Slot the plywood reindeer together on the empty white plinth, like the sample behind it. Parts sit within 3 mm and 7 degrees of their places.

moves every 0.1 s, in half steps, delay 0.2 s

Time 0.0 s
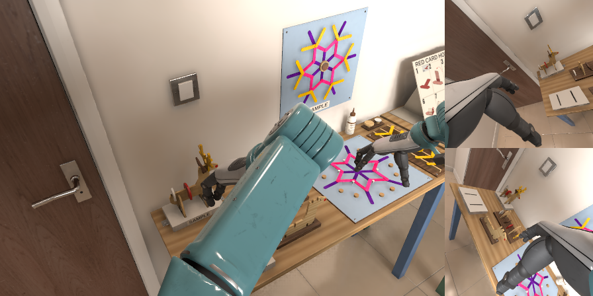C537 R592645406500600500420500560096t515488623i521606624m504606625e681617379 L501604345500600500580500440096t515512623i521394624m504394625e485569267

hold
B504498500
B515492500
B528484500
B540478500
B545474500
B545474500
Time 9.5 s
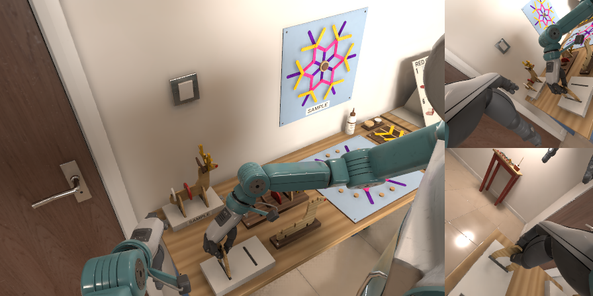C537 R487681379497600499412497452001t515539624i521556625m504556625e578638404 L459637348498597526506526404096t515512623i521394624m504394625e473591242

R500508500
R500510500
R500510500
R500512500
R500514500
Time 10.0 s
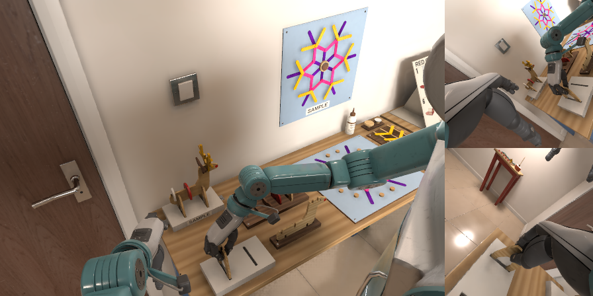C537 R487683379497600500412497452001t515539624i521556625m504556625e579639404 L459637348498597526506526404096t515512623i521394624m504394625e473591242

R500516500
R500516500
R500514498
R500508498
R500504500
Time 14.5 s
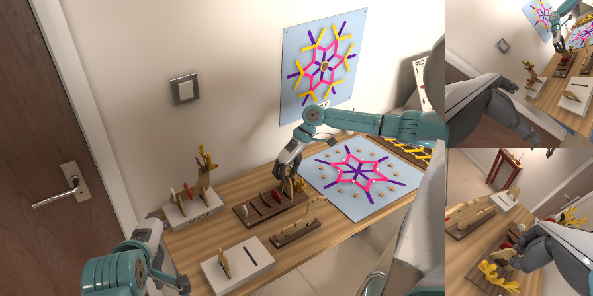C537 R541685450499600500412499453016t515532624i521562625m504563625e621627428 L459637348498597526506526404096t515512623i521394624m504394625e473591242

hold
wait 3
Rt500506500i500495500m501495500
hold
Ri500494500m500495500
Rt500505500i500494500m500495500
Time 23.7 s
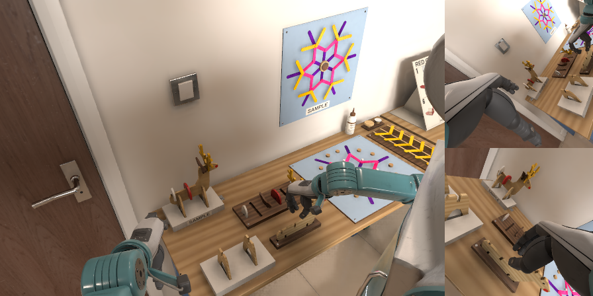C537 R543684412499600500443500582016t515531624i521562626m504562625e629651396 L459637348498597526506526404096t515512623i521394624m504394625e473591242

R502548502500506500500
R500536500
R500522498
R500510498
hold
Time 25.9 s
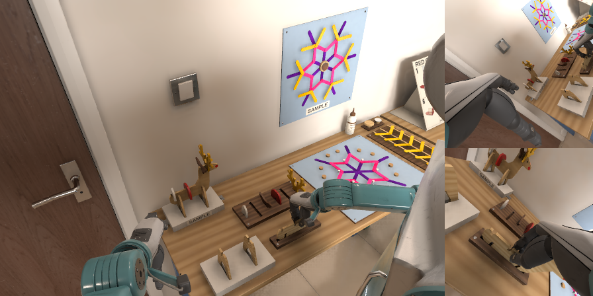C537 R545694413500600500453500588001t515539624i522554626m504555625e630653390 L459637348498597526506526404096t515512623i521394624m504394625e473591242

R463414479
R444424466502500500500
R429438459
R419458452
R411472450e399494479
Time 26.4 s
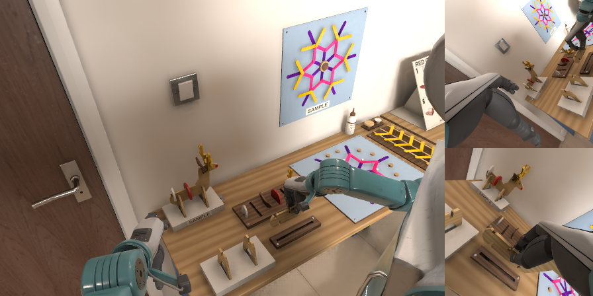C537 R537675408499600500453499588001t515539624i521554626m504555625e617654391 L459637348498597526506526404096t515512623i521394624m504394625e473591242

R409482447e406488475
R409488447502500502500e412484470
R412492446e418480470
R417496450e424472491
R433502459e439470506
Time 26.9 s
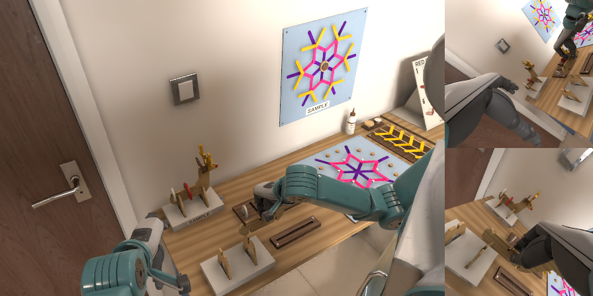C537 R512667394499600502453498588001t515539624i521554626m504555625e587651383 L459637348498597526506526404096t515512623i521394624m504394625e473591242

R450510470e457474509
R469516482e477484508
R486520493e493494510
R496514498
R500506500
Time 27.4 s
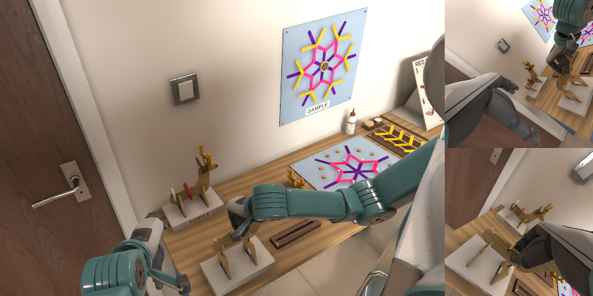C537 R499669385499600502453498588001t515539624i521554626m504555625e576646384 L459637348498597526506526404096t515512623i521394624m504394625e473591242

hold
hold
hold
R500502502504500496500
R498504502506502494500t503515495i500489495e489490509
R498506500
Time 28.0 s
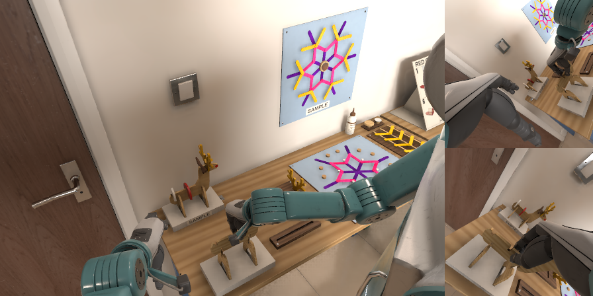C537 R498671385499600502453498588001t515539624i521554626m504555625e577646385 L459637348498597526506526404096t515512623i521394624m504394625e473591242

R500508500e495494516
R500510500e499496516 Le500494500
R500510502e499494514
R500512500e499496510
R500514500e501496510
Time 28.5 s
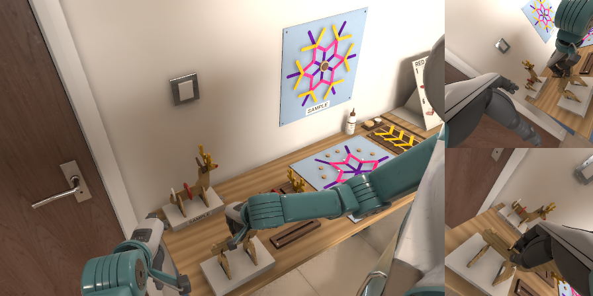C537 R498673386501600505454497589001t516539625i522554626m504555625e575644388 L459637348498597526506526404096t515512623i521394624m504394625e473590242

R500518500e502500506
R500520500
R500522500
R500522500
R500520500
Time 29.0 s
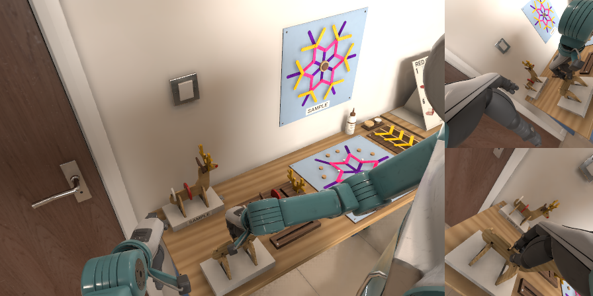C537 R498677385501600505454497588001t516539625i522554626m504555626e575644389 L459637348498597526506526404096t515512623i521394624m504394625e473590242

R500516500
R500512500
R500508498
R500504498
hold
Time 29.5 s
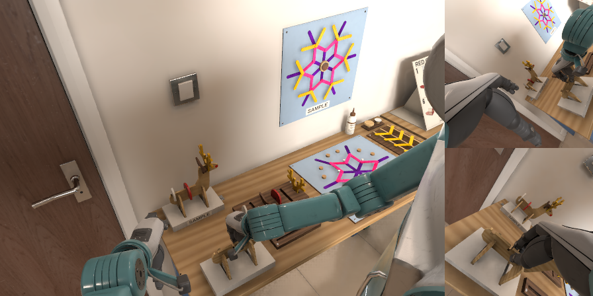C537 R498682386501600505454497589001t516539625i522554626m504555626e577645388 L459637348498597526506526404096t515512623i521394624m504394625e473590242

hold
Rt501507498i499494498m500497499
Rt500499500i500499500m500499500
Ri500501500m500501500
Rt500499500i500502500m500502500
Rt500499500i500502500m500503500
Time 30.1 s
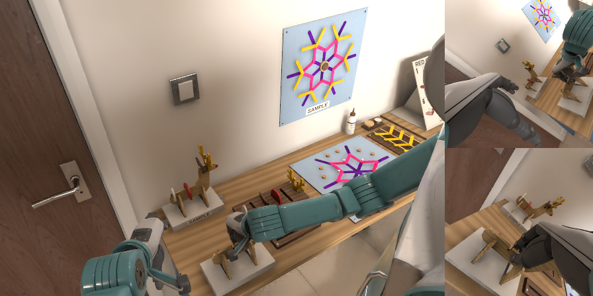C537 R498682385501600505454497589003t515537625i522555626m504555626e577645388 L459637348498597526506526404096t515512623i521394624m504394625e473590242

Rt500498500i500503500m500503500
Rt500494500i500506500m500506500
Ri499505499m500504499
Rt500497500
Rm500501500
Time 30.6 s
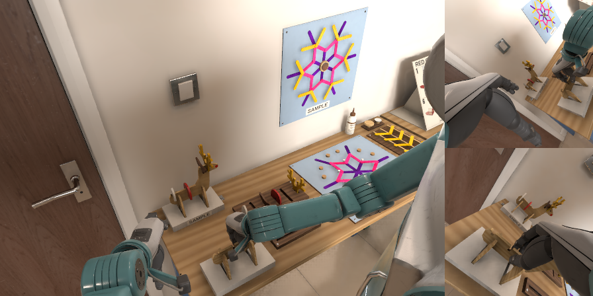C537 R498682385501600504454497589010t515535625i522559626m504560626e577645388 L459637348498597526506526404096t515512623i521394624m504394625e473590242

hold
hold
R500492500
R500478500
R500458500500496498500
R500438500500490498500
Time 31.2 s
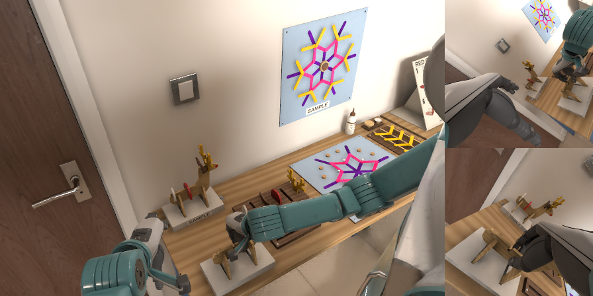C537 R498682385501600504454497589016t515531625i521562625m504563625e577645388 L459637348498597526506526404096t515512623i521394624m504394625e473590242

R502424504500482498500
R505416510498472498500e491476541
R511422521498466496500
R520438535498466496500
R527460548498466496500
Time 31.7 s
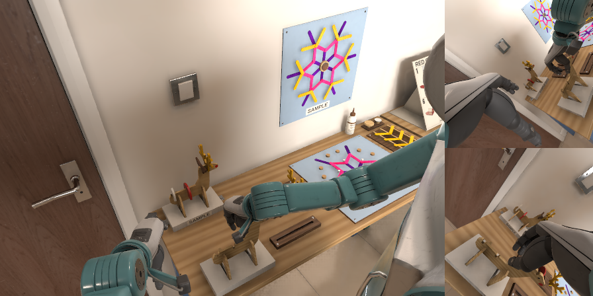C537 R498665386502600504443498582016t515531625i521562625m504563626e575641394 L459637348498597526506526404096t515512623i521394624m504394625e473590242

R532482558496464496500
R534500563496462496500
R534514561498464496500
R532520556498464496500
R530524556498464496500
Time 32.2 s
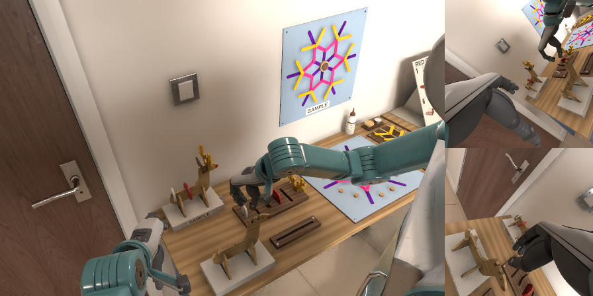C537 R505656399504600503419502559016t515531625i521562625m504563626e584638409 L459637348498597526506526404096t515512623i521394624m504394625e473590242

R530528554496462498500
R530532552496462498500
R528532552498464496500
R528532552498464496500
R529532550498464496500
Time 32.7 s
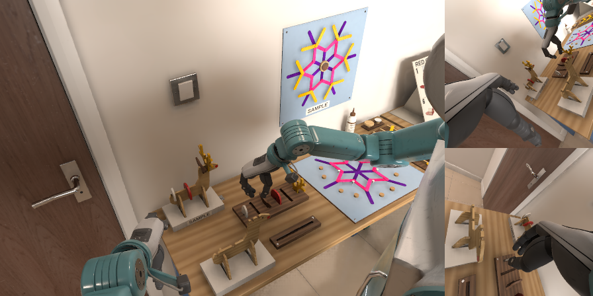C537 R514663413506600503404505528016t515531625i521562625m504563626e602636420 L459637348498597526506526404096t515512623i521394624m504394625e473590242

R528532552498464496500
R530534554498462496500
R530536554498462498500
R530538554498464498500
R532542556498464496500
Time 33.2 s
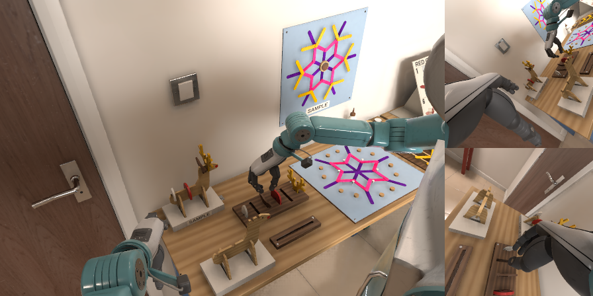C537 R522672428509600504401509492016t515531625i521562625m504563626e613629428 L459637348498597526506526404096t515512623i521394624m504394625e473590242

R532548556498462496500
R530556552498464496500
R523560542498470498500
R514558525500478498500
R507548511500486498500
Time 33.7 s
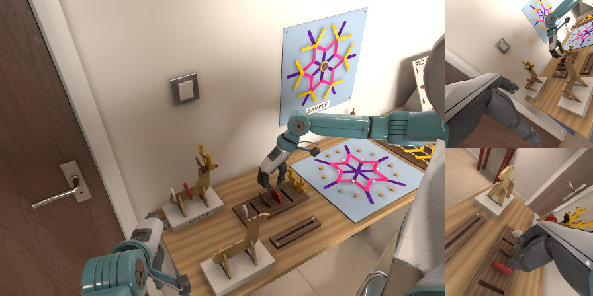C537 R530683442510599505408511463016t515531625i521562625m504563626e613627429 L459637348498597526506526404096t515512623i521394624m504394625e473590242

R502536502
R500524500
hold
hold
hold
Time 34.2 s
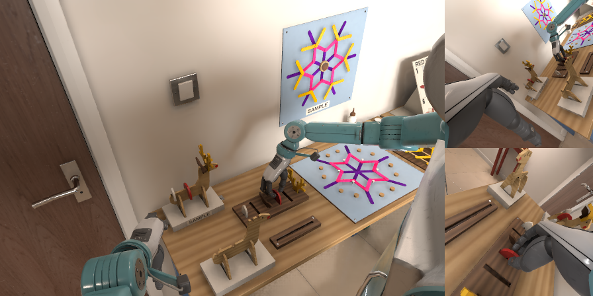C537 R531695445511599505412512453016t515531625i521562625m504563626e608629427 L459637348498597526506526404096t515512623i521394624m504394625e473590242

Rt500507500i500496501m500494500
hold
Rt500507499i500495500
Rt500507499i500493499m500494499
Ri500493500m500494500
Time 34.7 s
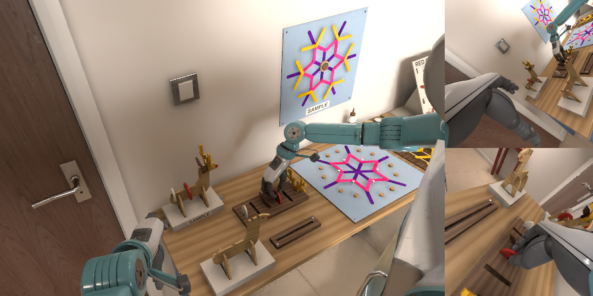C537 R531695445511599506412512453007t515537625i521559626m504558626e608629427 L459637348498597526506526404096t515512623i521394624m504394625e473590242

Rt500501499i500499499m500499499
Rt500506498i499498499m501499499
Rt501511496i499496497m501498498
R500494502i499495498
R500480500i500494498
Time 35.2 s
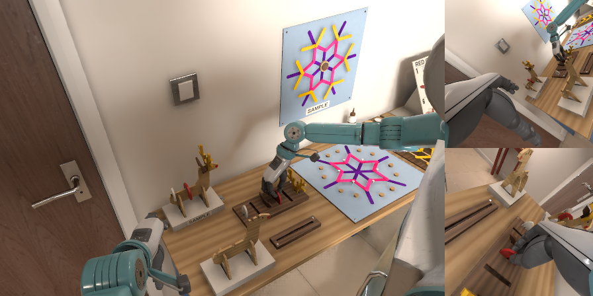C537 R531695445511599506412512453003t515538625i521556626m504556626e608629427 L459637348498597526506526404096t515512623i521394624m504394625e473590242

R498460498m500496498
R495440492
R485424479
R475414462500500502500
R468416446498500502500
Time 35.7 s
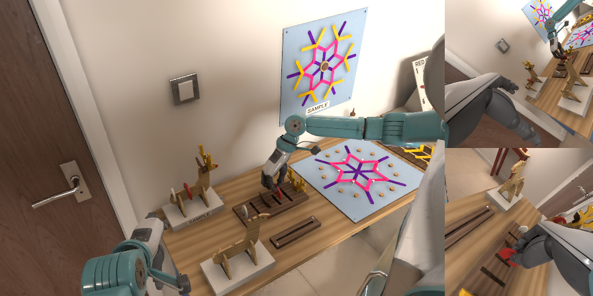C537 R531685444511599506412512453002t515539624i522556626m504556625e610627429 L459637348498597526506526404096t515512623i521394624m504394625e473590242

R462422435498500502500
R457430427498500502500e472488506
R453436423498500502500
R452440420498500502500
R450444418498500502500
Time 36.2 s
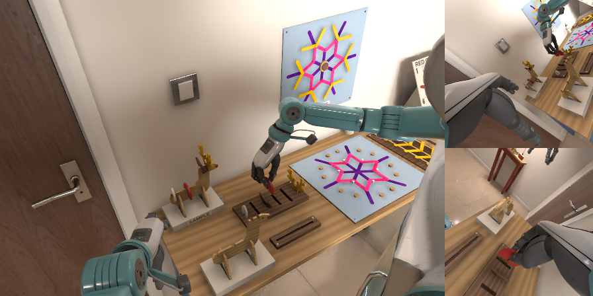C537 R521665428509599505412510453002t515539624i522556626m504556625e608623431 L459637348498597526506526404096t515512623i521394624m504394625e473590242

R450448416498500504500
R450450416
R448456414498498502500
R446464412498498502500
R448478414498500502500
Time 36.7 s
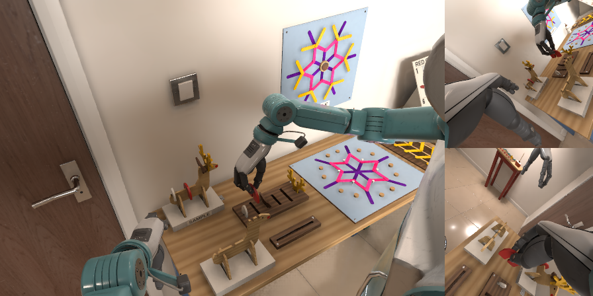C537 R508651406507600504412508453002t515539624i522556626m504556625e594623429 L459637348498597526506526404096t515512623i521394624m504394625e473590242

R453496423
R462522435500500502500
R471546452500500504500
R480566469
R491574483498500502500
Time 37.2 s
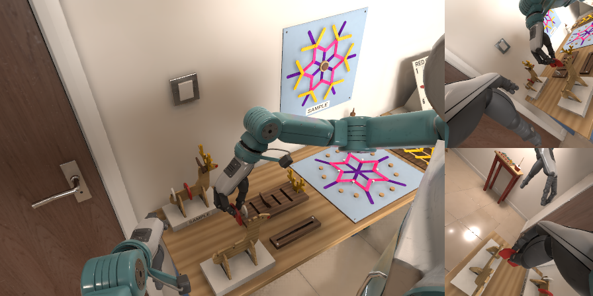C537 R496650386506600503412507453002t515539624i522556626m504556625e578623420 L459637348498597526506526404096t515512623i521394624m504394625e473590242

R496566494
R500550500
R500528500
R500512500
hold
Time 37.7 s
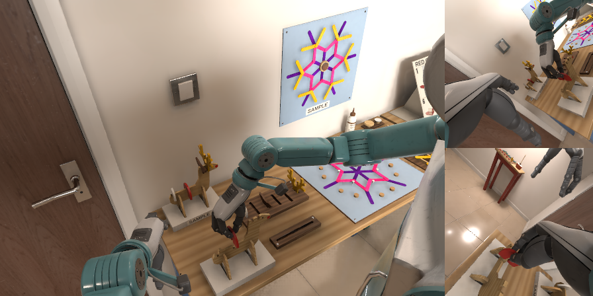C537 R494665383505600502412505453002t515539624i522556626m504556625e579630415 L459637348498597526506526404096t515512623i521394624m504394625e473590242

hold
hold
R502502500500496506500
R504504500499494510500
R504508502
R502508500
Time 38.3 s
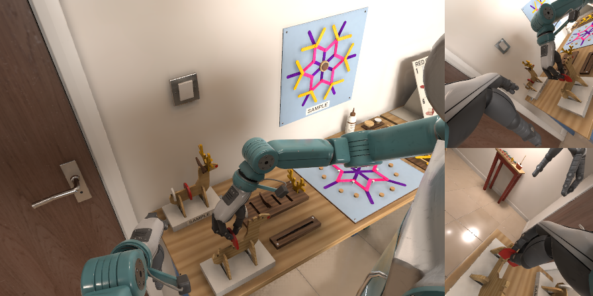C537 R494667383502600502413503451002t515539624i522556626m504556625e581631415 L459637348498597526506526404096t515512623i521394624m504394625e473590242

R500510500
R500512500
R500512500
R500514500
R500516500t502509497i499493497
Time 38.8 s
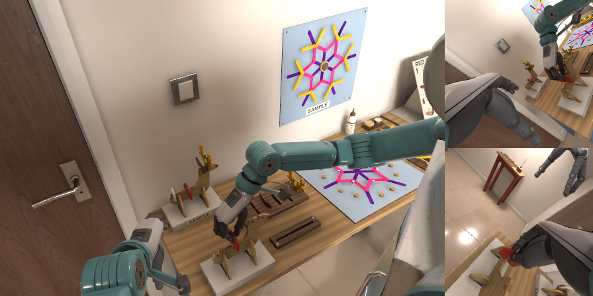C537 R494669383500600502413501451002t515539624i522556626m504556625e582632415 L459637348498597526506526404096t515512623i521394624m504394625e473590242

R500520500
R500522500
R500522498
R500518498
R500514500
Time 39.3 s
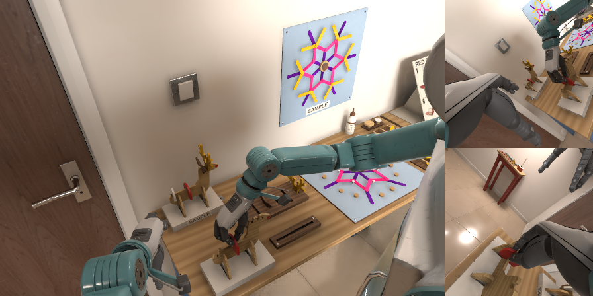C537 R494674383500600502413501451002t516539624i521556625m504556625e583634414 L459637348498597526506526404096t515512623i521394624m504394625e473590242

R500510500
R500508500
hold
hold
Rt501506498i499495498m500497499
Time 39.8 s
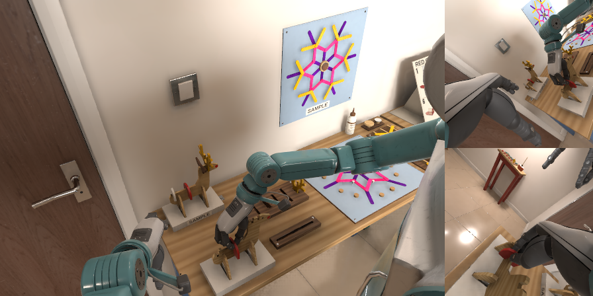C537 R494677383500600502413501450002t516540624i521556625m504556625e583635413 L459637348498597526506526404096t515512623i521394624m504394625e473590242

Rt500502500i500498500m500499500
Rt500499500i500501500m500501500
Rt500499500i500501500m500501500
Rt500498500i500502500m500502500
Rt500497500i500502500m500503500
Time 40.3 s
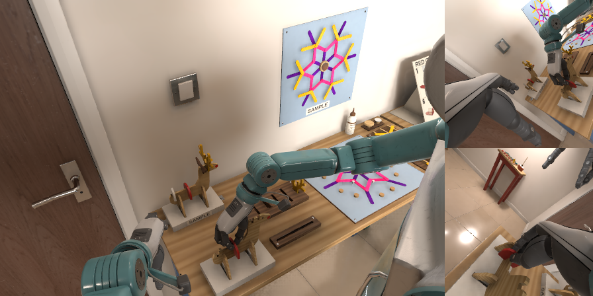C537 R494677383500600502413501450004t516539624i521557626m504557626e583635413 L459637348498597526506526404096t515512623i521394624m504394625e473590242

Rt500493500i500505500m500505500
Rt500492500i500503500
Rt500491501
Rt499492501i500501500
R500500502
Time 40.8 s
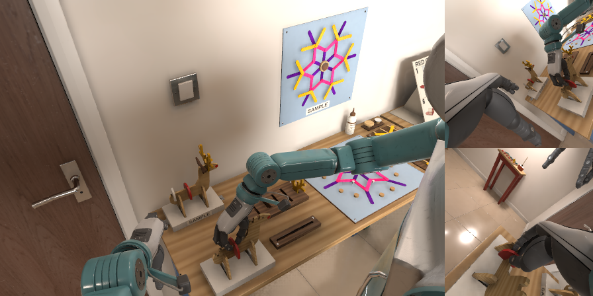C537 R494677383500600502413501451014t516533624i521562626m504562626e583635413 L459637348498597526506526404096t515512623i521394624m504394625e473590242

R500488502
R500472502
R502452504t500501500
R503442510t500503500
R504448524
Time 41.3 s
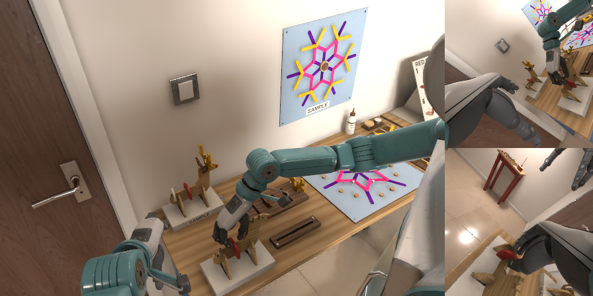C537 R494673383500600502413501451020t515527625i521562626m504563626e583634414 L459637348498597526506526404096t515512623i521394624m504394625e473590242

R507462543t500503500
R513484565
R516502583t500501500
R519522594498502500500
R519536596
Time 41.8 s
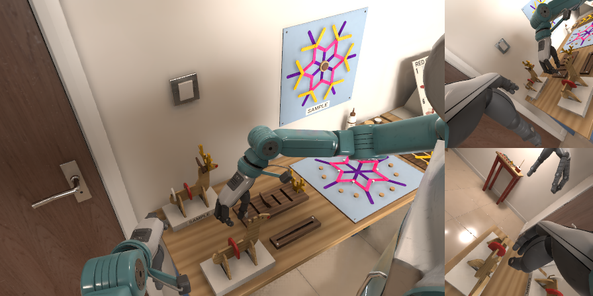C537 R497664394500600502413501451016t515531625i521562626m504563626e584629419 L459637348498597526506526404096t515512623i521394624m504394625e473590242

R519546594
R518550591500502500500
R518558587
R516566579500502500500
R512572561
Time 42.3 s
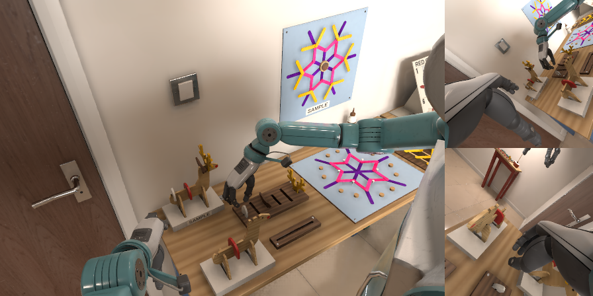C537 R501674418500600500412500452016t515531625i521562626m504563626e591628424 L459637348498597526506526404096t515512623i521394624m504394625e473590242

R507574541500502500500
R505564520
R502552506
R500540500
R500530498
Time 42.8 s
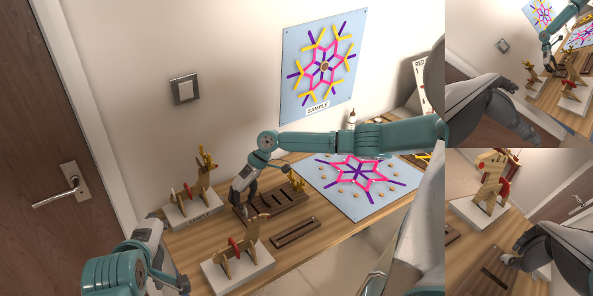C537 R504692430500600500412500453016t515531625i521562626m504563626e589630421 L459637348498597526506526404096t515512623i521394624m504394625e473590242

R500516500
R500506500
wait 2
Rt500506500i500494500m500494500
hold
Ri500494500m500494500
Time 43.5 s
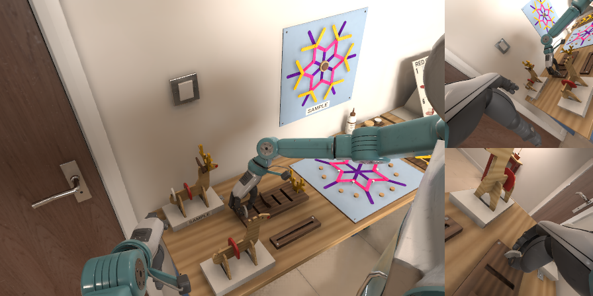C537 R504697430500600500412500453016t515531625i521562626m504563626e587631419 L459637348498597526506526404096t515512623i521394624m504394625e473590242

Rt500506500i500493500m500494500
Rt500505500i500494500m500494500
Rt500502499i500498499m500499499
Rt501506497i499496498m500498498
Rt501511496i499495497
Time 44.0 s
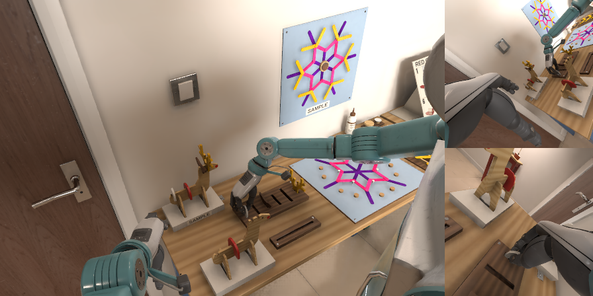C537 R504697430500600500412500453003t515537626i522555627m504555627e587631419 L459637348498597526506526404096t515512623i521394624m504394625e473590242

R500492500m500497498
R498480500i500494497m500496498
R496462496
R495442486
R488430467
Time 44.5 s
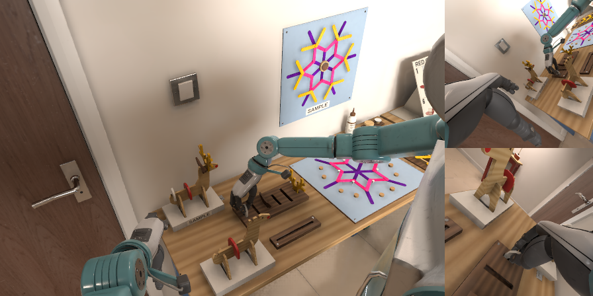C537 R504695430500600500412500453002t515538624i521555626m504555625e588631420 L459637348498597526506526404096t515512623i521394624m504394625e473590242

R478426444498500502500e505486514
R471430426
R468436416
R464444409
R462450407
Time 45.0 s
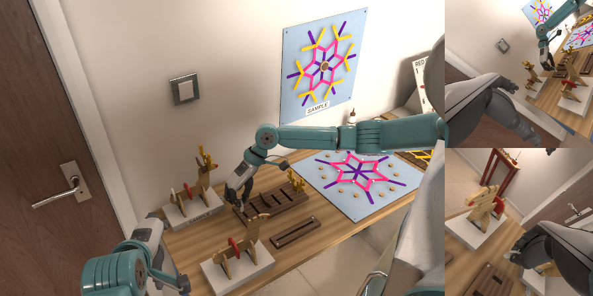C537 R500678419499600500412499453002t515538624i522555625m504555625e590628423 L459637348498597526506526404096t515512623i521394624m504394625e473590242

R463454405498500502500
R465458405
R464466407
R466478411
R471494426500498502500
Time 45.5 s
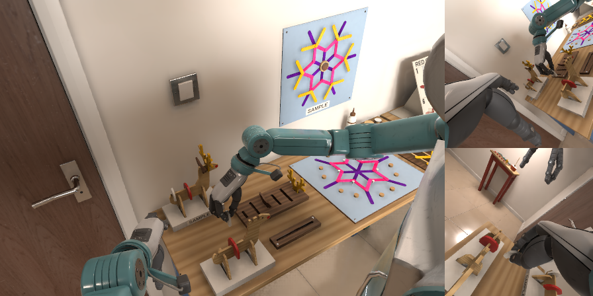C537 R489664393499600499412498453002t515538624i522555625m504555625e578628417 L459637348498597526506526404096t515512623i521394624m504394625e473590242

R478512444
R486526465
R495532484
R498526496
R500514500
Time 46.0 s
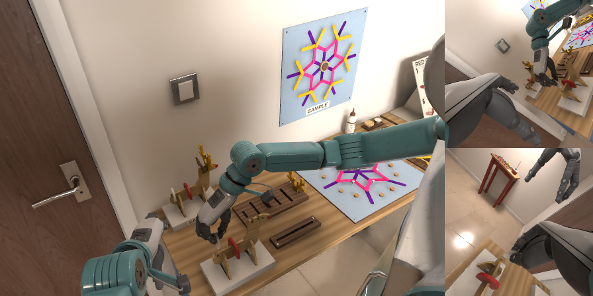C537 R484665378498600499412498452002t515538624i522555625m504555625e573629410 L459637348498597526506526404096t515512623i521394624m504394625e473590242

hold
hold
R498504498506500496500
R498506498510498495500
R498506498508498497500
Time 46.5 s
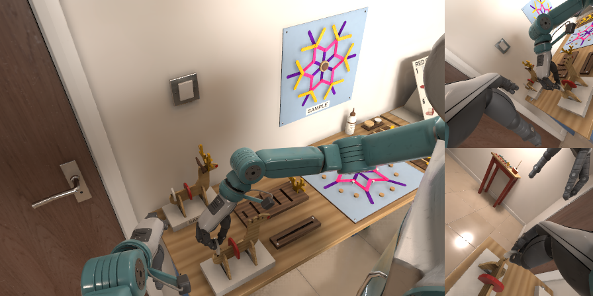C537 R483668377498600499412498452002t515538624i522555625m504555625e572630409 L459637348498597526506526404096t515512623i521394624m504394625e473590242

R500510500
R500512500
R500512500
R500512500
R500512500
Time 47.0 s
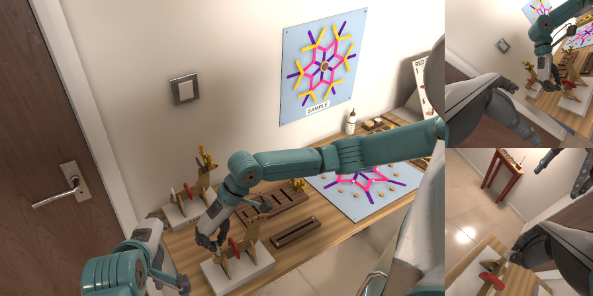C537 R483671377500600504413502452002t515538624i522555625m504555625e571630408 L459637348498597526506526404096t515512623i521394624m504394625e473590242

R500516500
R500520500
R500520500
R500518500
hold
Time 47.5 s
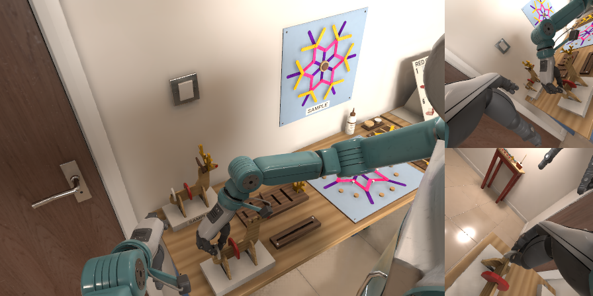C537 R483675377500600504413502452002t515538624i522555625m504555625e572631407 L459637348498597526506526404096t515512623i521394624m504394625e473590242

R500504500
hold
hold
Rt500505498i499497499m500498499
Rt501500500i500499500m500499500
Rt500499500i500501500m500501500
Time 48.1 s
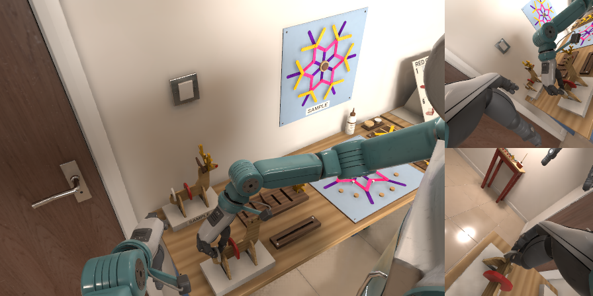C537 R483677377500600504413502452002t515538624i522555625m504555625e572632407 L459637348498597526506526404096t515512623i521394624m504394625e473590242

Rt500498500i500502500m500502500
Rt500498500i500502500m500503500
Rt500497500i500503500m500503500
Rt500493500i500505500m500505500
Rt500493500
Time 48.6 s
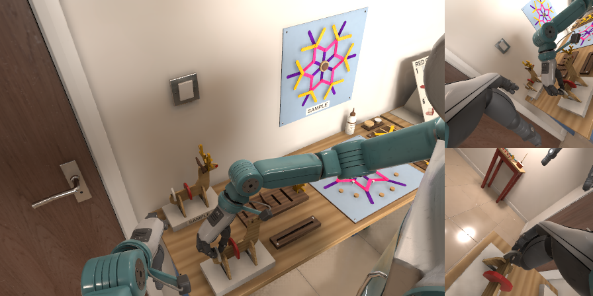C537 R483677377500600504413502452006t515537624i521557626m504558626e572632407 L459637348498597526506526404096t515512623i521394624m504394625e473590242

Rt500493500
hold
R500492500
R500478500
R500462500500500500500t500501501
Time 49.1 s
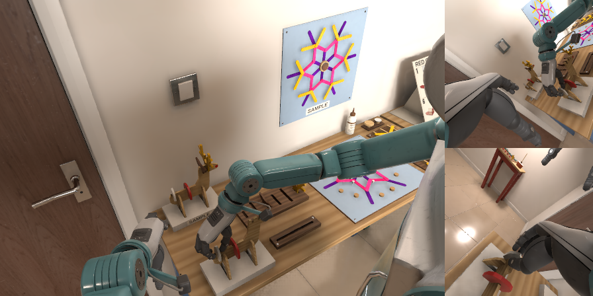C537 R483677377500600504413502452017t515530624i521562625m504562626e572632407 L459637348498597526506526404096t515512623i521394624m504394625e473590242

R502452502t500502501
R507454513t500503500
R514466529502500500500
R527484550
R539502571504500502500
